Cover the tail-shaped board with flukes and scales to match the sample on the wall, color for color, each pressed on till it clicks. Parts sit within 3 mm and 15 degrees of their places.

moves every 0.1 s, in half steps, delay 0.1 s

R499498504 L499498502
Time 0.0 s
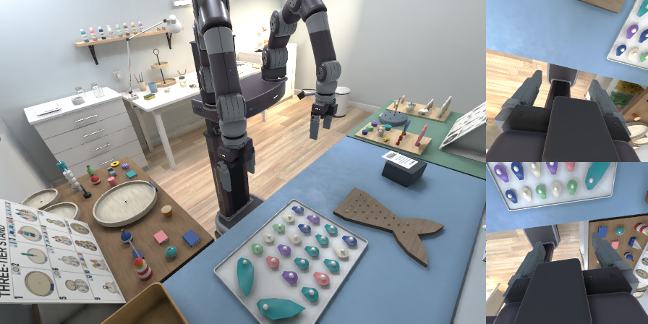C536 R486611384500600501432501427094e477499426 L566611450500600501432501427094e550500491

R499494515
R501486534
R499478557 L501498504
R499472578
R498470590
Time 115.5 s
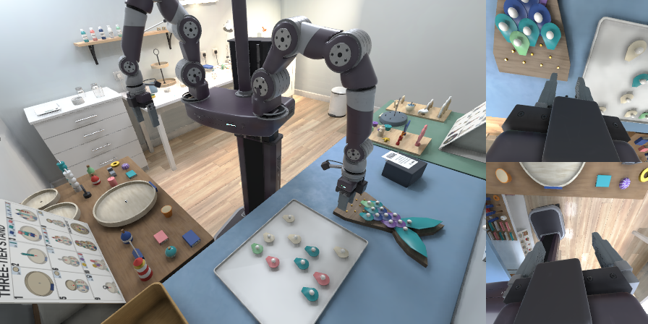C536 R390598470501600501417500556094e423483489 L574652391501600500426501433038e561529405

L400500464
L399500463499502502500
L399498463499502502500
L399498463499502502500
L400500464499504502500
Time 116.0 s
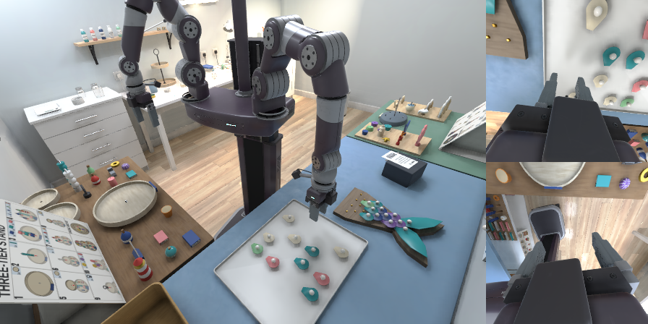C536 R390598470501600501417500556094e423483489 L547652381501600500424501435038e543527394

Re498500499 L400500464e421504479
L399500463499502502500
L399498463499504502500
L400500465
L400500465
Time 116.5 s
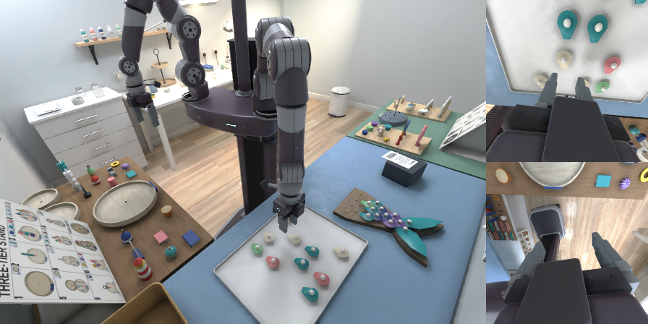C536 R390598470501600501417500556094e423483489 L521652371501600500422501437038e521528388

L407502468499502504500
L417502471499504504500
L432506477
L449510482499502502500
L469514487
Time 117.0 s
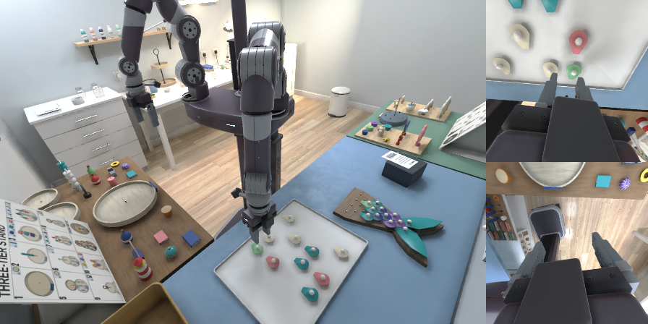C536 R390598470501600501417501556094e423482489 L499654363501600500421501438038e504530385

L483514494499502502500
L494508500
hold
hold
hold
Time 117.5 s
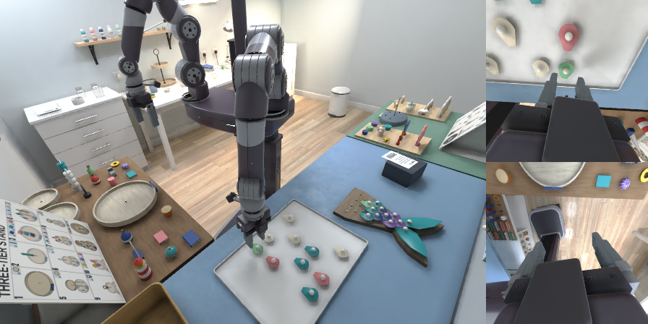C536 R390598470501600501417501556094e423483489 L496656362500600500421500439038e501533384

hold
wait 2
L502500501
L504500501
hold
hold
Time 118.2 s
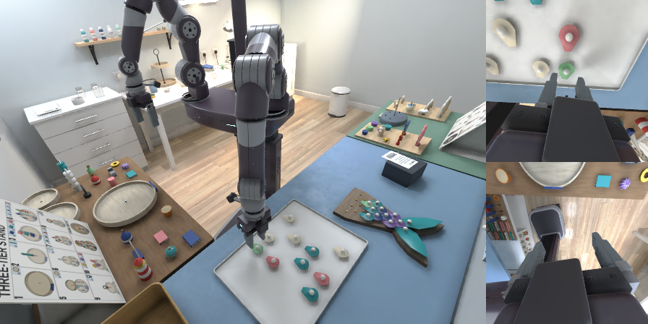C536 R390598470501600501417501556094e423483489 L496656362500600500421500439038e502534384

hold
L503518503
L506536502500502500500
L504538499
L502528501
L501514503
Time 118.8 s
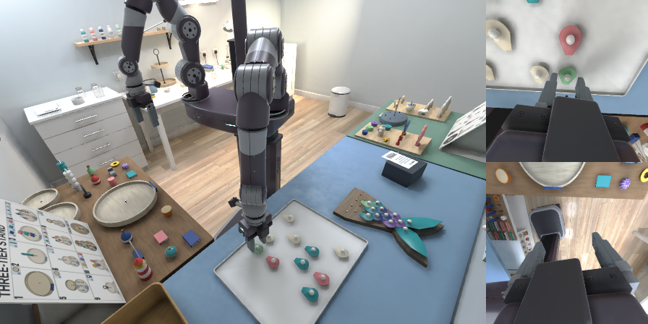C536 R390598470501600500417501556094e423483489 L497663362500600500420500440038e502539382

hold
L501498503
L501498503500500500462
hold
hold
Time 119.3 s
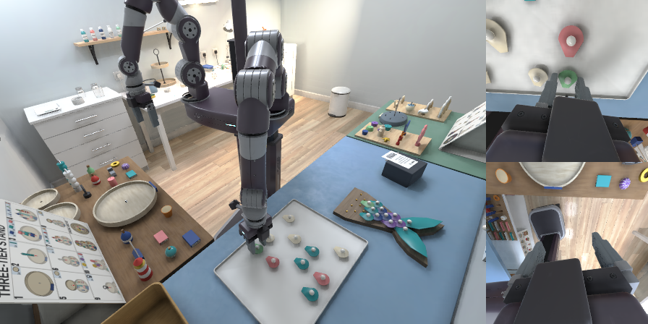C536 R390598470501600500417501556094e423483489 L497665362500600500420500440023e502541382

hold
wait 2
L502488501
L502466501
L513450505500498500500
L537446515500498500500
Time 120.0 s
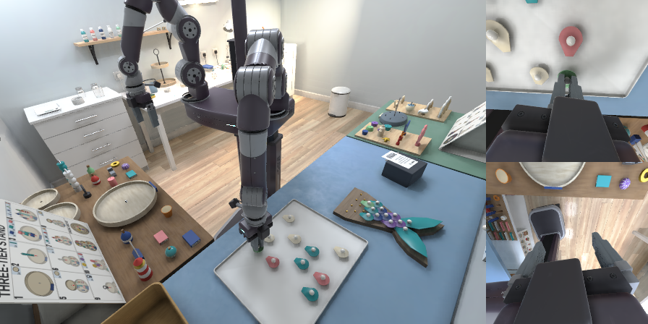C536 R390598470501600501417501556094e423483489 L497661362500600500420500440012e502538383

L567456525500498500500
L593476532500496500500
L606492536501496498500
L610496536
L610498538501498498500
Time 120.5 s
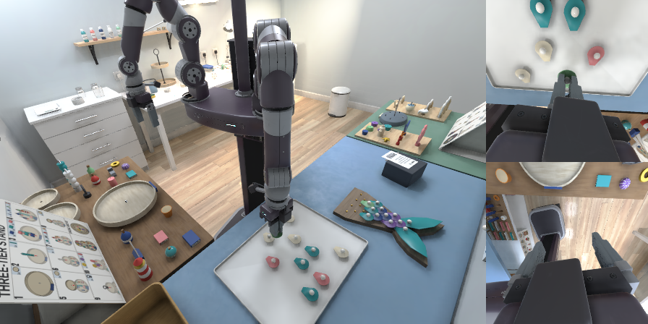C536 R390598470501600500417501556094e423483489 L516653368499600499422499438012e516528386

L609500540501496498500
L609500540501496498500
L611500540
L612498538501496496500
L610498538
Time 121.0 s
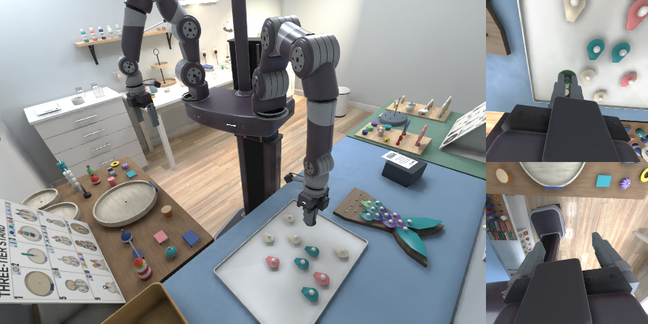C536 R390598470501600500417501556094e423483489 L545652378499600500423499436012e539528392

L609500540501496498500
L609500540
L605500538501498498500
L600498536501498496500
L588500532501496496500
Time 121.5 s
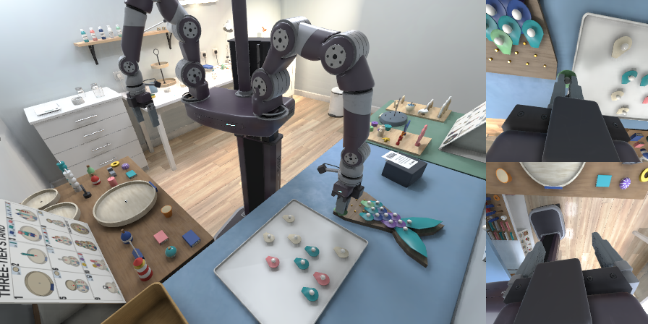C536 R390598470501600500417501556094e423483489 L574653387499600499425499434012e559529402

L573502527
L560502523501498498500
L547504518501498498500
L533506514
L519506507501498498500
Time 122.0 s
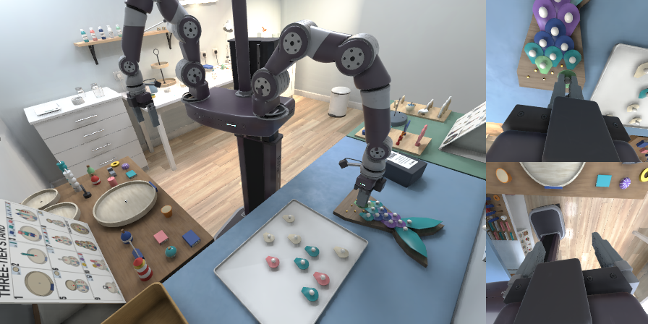C536 R390598470501600500417501556094e423483489 L592653394500600500427500432012e569533409

L508504503
hold
hold
hold
L499498502
hold
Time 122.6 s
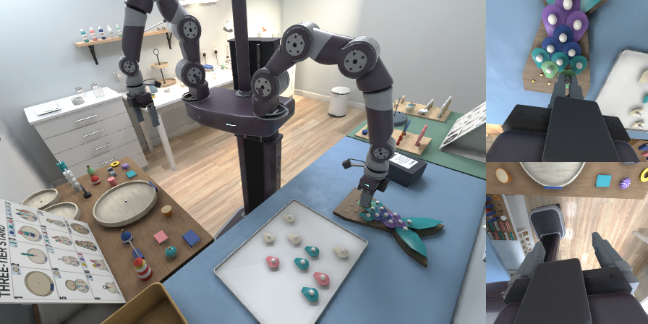C536 R390598470501600500417500556094e423483489 L595655394500600500427500431012e571534410

hold
hold
L498510499
L498520499
L498522499
L497522501
